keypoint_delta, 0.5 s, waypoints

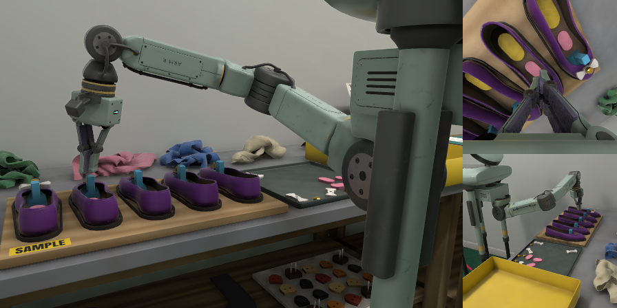R -289 183 747, -18 98 4, -96 -19 21, 0. Base. Camera 1131, 0 21 98, 100 -1 0

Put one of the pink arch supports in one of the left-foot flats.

R479502515538502499530507474 B500500500
